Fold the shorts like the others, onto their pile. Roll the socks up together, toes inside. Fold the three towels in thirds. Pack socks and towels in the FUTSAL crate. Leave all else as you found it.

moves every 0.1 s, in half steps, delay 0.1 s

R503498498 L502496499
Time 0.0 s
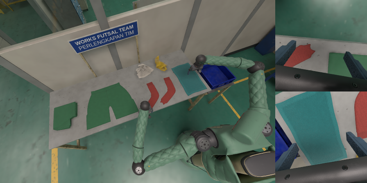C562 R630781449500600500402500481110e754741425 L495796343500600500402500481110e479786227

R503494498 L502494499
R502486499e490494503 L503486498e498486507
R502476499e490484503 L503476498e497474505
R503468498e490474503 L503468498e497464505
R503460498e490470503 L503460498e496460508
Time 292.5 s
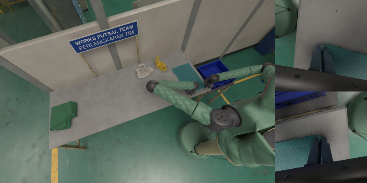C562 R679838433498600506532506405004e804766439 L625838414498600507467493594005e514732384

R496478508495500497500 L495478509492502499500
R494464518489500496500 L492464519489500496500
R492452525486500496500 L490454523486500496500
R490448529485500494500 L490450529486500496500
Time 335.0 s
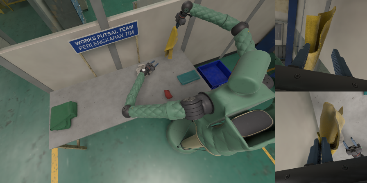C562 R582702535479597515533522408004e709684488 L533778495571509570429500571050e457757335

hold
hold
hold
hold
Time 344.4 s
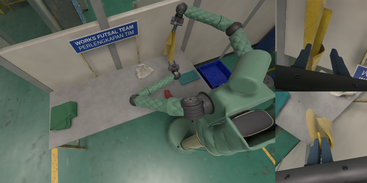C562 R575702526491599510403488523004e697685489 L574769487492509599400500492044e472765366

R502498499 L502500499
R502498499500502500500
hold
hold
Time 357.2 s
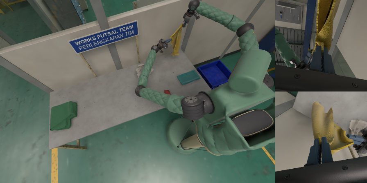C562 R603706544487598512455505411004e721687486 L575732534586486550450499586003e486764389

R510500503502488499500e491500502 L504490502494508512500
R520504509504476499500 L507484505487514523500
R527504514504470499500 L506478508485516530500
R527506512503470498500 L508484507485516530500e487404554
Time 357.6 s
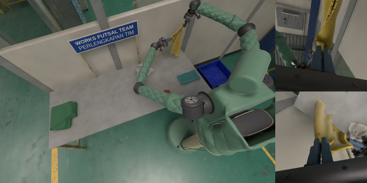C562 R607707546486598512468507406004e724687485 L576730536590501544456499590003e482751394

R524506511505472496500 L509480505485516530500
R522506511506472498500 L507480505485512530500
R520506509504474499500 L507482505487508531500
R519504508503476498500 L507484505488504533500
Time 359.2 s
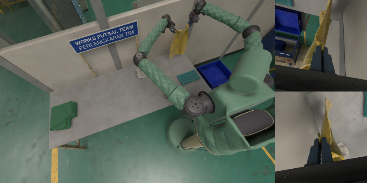C562 R622714556484598512527517405004e734691482 L583719543549585517467500595003e493681423

R509504505502494499500 L508484504489500534500
R509502505500494500500 L510482503491502533500
R507502502500496500500 L507486502493502526500
R506500501503496500500 L503490500494500518500
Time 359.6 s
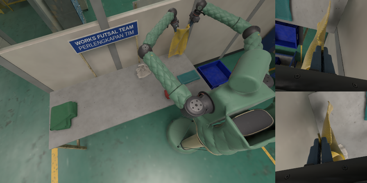C562 R624716558483598512530517406004e735692482 L585717545529595510468500595003e504671428

L499494498496500511500
hold
hold
hold
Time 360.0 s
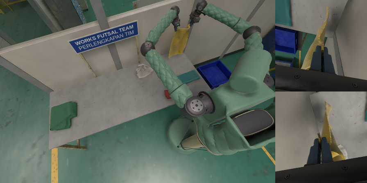C562 R624716558483598513531518407004e735692481 L585716545525597508468500595003e506669430

hold
hold
L502496496
L501494494
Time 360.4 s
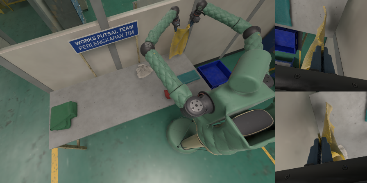C562 R624716558483598513531518407004e736692481 L585716545525597508468500595003e507669430

hold
hold
R498496497
hold
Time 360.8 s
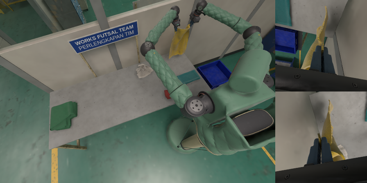C562 R624716558483598513531518407004e736692481 L585716545525597508468500595003e506669430

hold
hold
hold
hold
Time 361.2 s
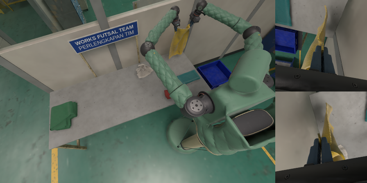C562 R624716558483598513531518407004e736693481 L585716545525597508468500595003e506669430

R498498501 L496498501503500500500
R499500506 L494500505505500503500
R500504513503500500500 L490504510509500505500
R502506519504500499500e478502507 L491506515511500507500e521508514
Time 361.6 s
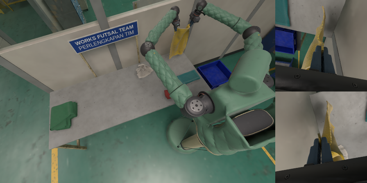C562 R624717560483598514531518407004e735693482 L585717547523597512468496595003e506669430

R503506520504498499500 L490506516511500507500e523504513
R502504519504498499500 L490506516512500508500
R502506519504500499500 L488506514513500507500
R502504519506500501500 L488506514513500507500
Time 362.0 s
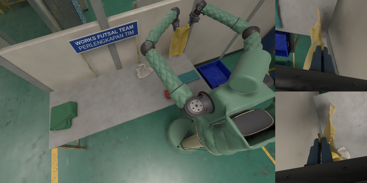C562 R625719565484597516531520407004e734693482 L583719551517597520468487594003e507667430

R502506519506500501500 L488506514512500506500
R502506519504500499500 L490504516512500506500
R501504517504500499500 L490502513511500507500
R500500510 L493502508507500505500
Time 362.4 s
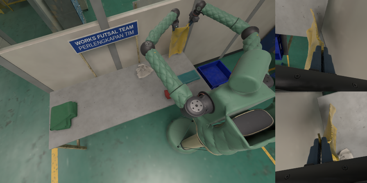C562 R626721570484597519531523408004e733694482 L581721555513595527469478592003e507667430

R500498503 L497500502504500502500
hold
hold
hold
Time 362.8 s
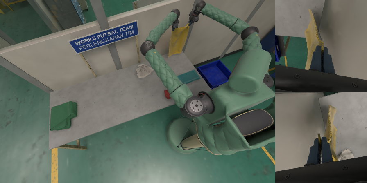C562 R626721571484597519531524408004e733694482 L581721555512595529469476592003e507667430

hold
hold
R498494497 L496496495
hold
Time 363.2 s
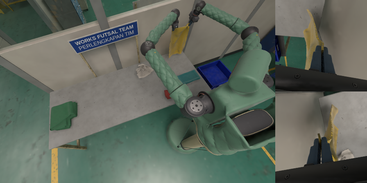C562 R626721571484597519531523408004e733694482 L580721555512595529469476592003e507667430

hold
hold
hold
hold
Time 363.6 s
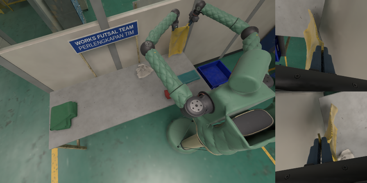C562 R626721571484597519531523408004e733694482 L580721555512595529469476592003e507667429

hold
hold
hold
hold
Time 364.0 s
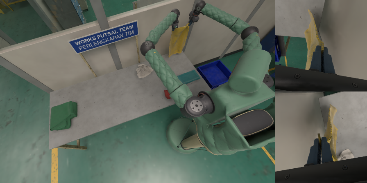C562 R626721571484597519531523408004e733694482 L580721555512595529469476592003e507667429

hold
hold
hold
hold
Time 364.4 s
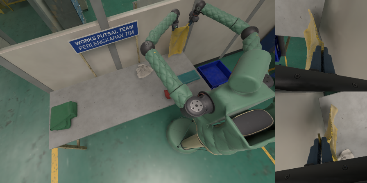C562 R626721571484597519531523408004e733694482 L580721555512595529469476592003e507667429

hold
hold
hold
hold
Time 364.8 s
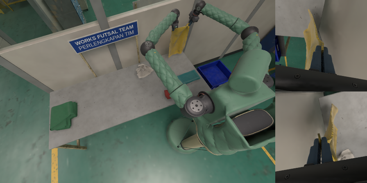C562 R626721571484597519531523408004e733694482 L580721555512595529469476592003e507667429

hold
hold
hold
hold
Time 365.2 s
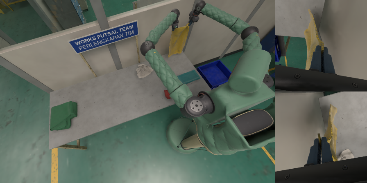C562 R626721571484597519531523408004e733694482 L580721555512595529469476592003e507667429

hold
R497498502503498500500 L497496502502498503500
R495500509506500501500 L492496509504498505500
R495502517508500501500 L488494517507498505500
R494504525510500500500e472500510 L485494522508498507500
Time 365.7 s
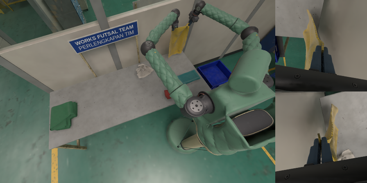C562 R626722573484596521531525408004e732694483 L579721557510595530469474591003e508667430

R494504528510500500500e468502511 L486494524508498507500e536508523
R493504526510500500500 L487494523506500508500
R496504527511500501500 L486492524509500508500
R497510525511500501500 L486500521509498508500
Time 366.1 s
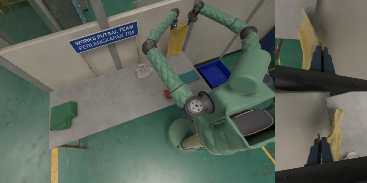C562 R625724579484595527531531410004e730694483 L577721563505594534470469590003e511665432

R494508525508500501500 L486496524508498507500
R492508525508500501500 L490496523507500502500
R492508525508500501500 L490500523507500502500
R493510523510500503500 L487502523507500502500
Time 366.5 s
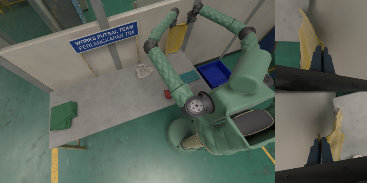C562 R624726585483593533531537412004e728696484 L574721569502592539470463588003e514667433

R493510523508500504500 L489504522507500502500
R495510522507500502500 L489504519507500502500e533520519
R495508517506500501500 L491504515507500502500
R497504510506500501500 L493500511
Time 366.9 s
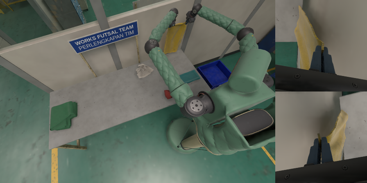C562 R623729591482591537530541414004e726697484 L572723574500590543471459586003e516667434

R498500504 L495500504503498500500
hold
L498496494
hold
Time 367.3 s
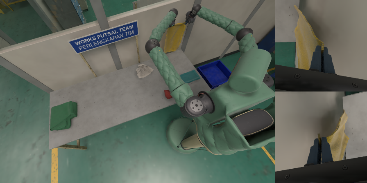C562 R622730592481590539530543415004e726698484 L572723576500590544470458586003e516668435

hold
R502506496500502500500 L498506494
R504518492 L500520490501502502500
R506534485 L501534482
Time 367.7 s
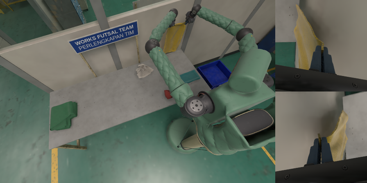C562 R623732592481590539529543414004e726699484 L572725575500590544470458586003e516669435

R509540480e496522501 L504540473
R512540470500500500500 L507540464
R514534460 L509534457
R514532453 L511530453499500498500
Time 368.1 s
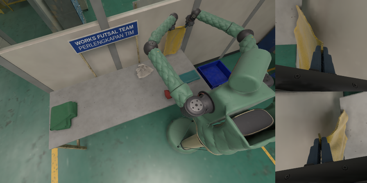C562 R624740588481590538529542414004e732703482 L574734570499589545471457586003e511671433

R515526452497500500500 L513526452e497520502
R517524451 L511526450497500500500e497514500
R518524449496500498500 L512524447497500500500
R517524448 L513522446496500498500
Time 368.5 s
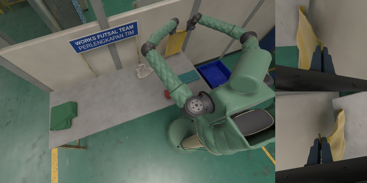C562 R628747578481591537529541414004e740706479 L577740560500590544471458586003e506671430

R516522449496500498500e512514493 L512520447496500498500
R517524448e515510493 L513522446496500498500
R518522449496500498500 L514522448496500498500
R518524449 L513526449
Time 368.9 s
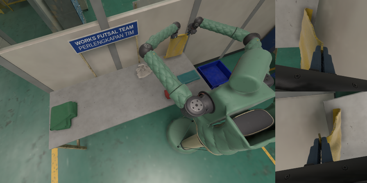C562 R631752568482592535530539413004e747707476 L580745550501591541471461587003e502673428

R517522451496502498500 L513522449497500500500e501512504
R517524451 L513524449494500499500
R517526451496500498500 L513524449
R517530451 L513530449496500498500
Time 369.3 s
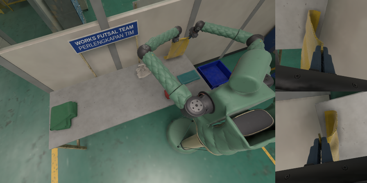C562 R634758558483593533530536412004e753709473 L584751541502592539470463588003e499673426

R515528452496500498500 L511530450
R517530453496500498500 L510532451496498501500
R515532455496500498500 L511532453494498502500e505520506
R515536455496500498500 L512534454e510516510
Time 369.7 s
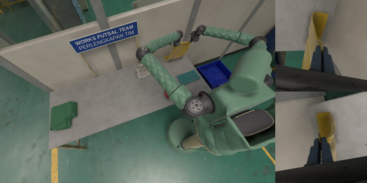C562 R638765549484594530530534411004e758712469 L587758531502593537470465589003e497675425

R516536456496500498500 L511536456496500501500
R516538459496500498500 L511536456494500502500
R513538459496500498500 L509538457494498502500
R512538460496500498500 L510538458496498501500
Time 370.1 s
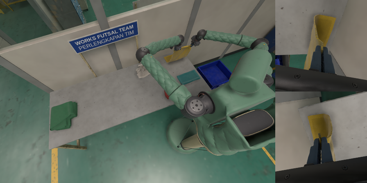C562 R641773540484595528530531410004e762715466 L590766523500594534470468590003e496678425

R513540459496500498500 L510540458494500499500
R513536462496500498500e502512496 L510538458493500501500
R513538459495500497500 L511538456494498502500
R515538458496500495500 L512536457494498502500e510524510
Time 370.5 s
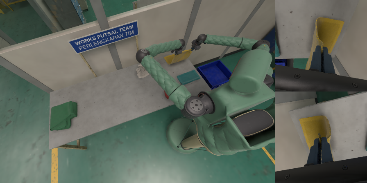C562 R643781533485596525531529409004e765717464 L592775515500595530469471591003e496682425

R515538458496502495500 L512538457e514522512
R515538458495502494500 L511538456493500501500
R513538459495502494500 L511538456493500501500
R513538459495500494500 L511538456493500501500
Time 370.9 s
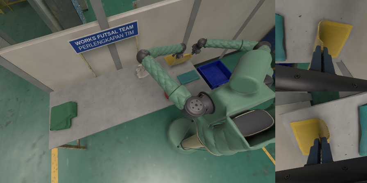C562 R646790525489597523531525408004e767720461 L595783507499596527469474592003e497685426

R513538459495500494500 L512540457493498501500
R513538459495500494500 L512538457493498501500
R515538458495502494500 L512540457491500502500
R513540456492502493500e493512501 L511540456488500502500e517528512
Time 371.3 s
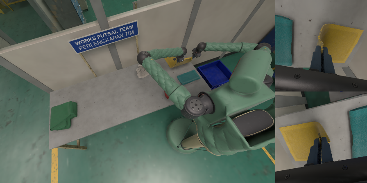C562 R649799517492598520531521407004e769723459 L598792499498597522469478592003e498690427

R513538459491500495500 L512538457488498502500e517526512
R513540459489500496500 L512538457490498500500e516530510
R512538460490500497500 L512538460490500500500e516532510
R509530467493500498500 L508530468490500500500
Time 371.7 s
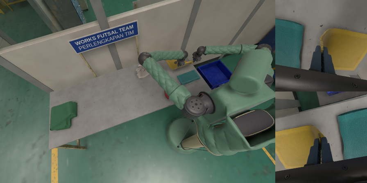C562 R652807508495599513531514406004e770724458 L600800491497599515468485594003e500694428

R507522477493500498500 L506522475493500501500
R504508486496500498500 L502508486
hold
hold
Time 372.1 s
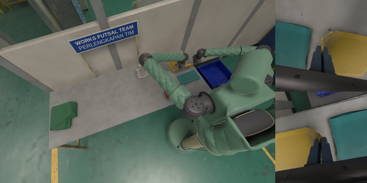C562 R653812504496599510532511406004e770726457 L602805487497599511468488594003e501696429

hold
L499498496
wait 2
L498496497
Re491510507 Le505510503
hold
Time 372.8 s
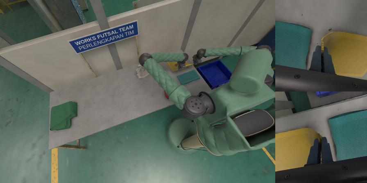C562 R653812504496599510532511406004e770726457 L602805487497599511468488594003e501696429

Re492518506 L498496497e504518502
R499494498e494518505 Le504518502
Re494524505 Le504522502
Re495522507 Le504520502
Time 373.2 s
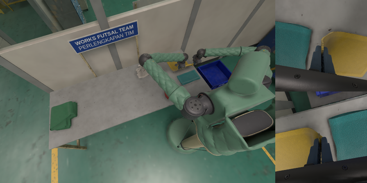C562 R653812504496599510532511406004e771729457 L602805487497599511468489594003e500698428

R500496497e495526507 Le501524502
Re495528507 L500494497e501524502
Re495530507 Le503524500
Re495532507 Le501526502
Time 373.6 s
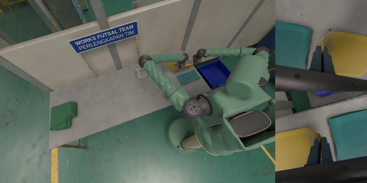C562 R653811505496599510532511406004e772734457 L602805487497599511468488594003e499701428

Re495530507 Le500526500
Re495528507 L498496497e500526500
Re495530507 Le503526500
Re495532507 Le503526500
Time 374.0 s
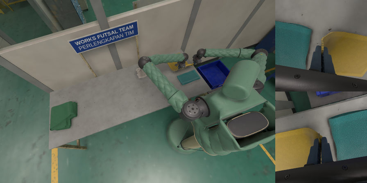C562 R653811504496599510532511406004e773739458 L602805487497599511468488594003e498705427

Re495532507 Le503530500
Re493532508 Le503530500
Re493532508 Le503528500
Re493534508 Le503530500
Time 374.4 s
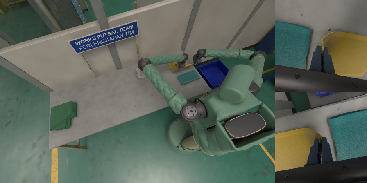C562 R653811504496599510532511406004e774745458 L602804487497599511468488594003e497709425

Re493534508 Le503530500
Re493534508 L499498496e503528500
Re493528508 Le504526502
R500498497e492524506 Le504524502
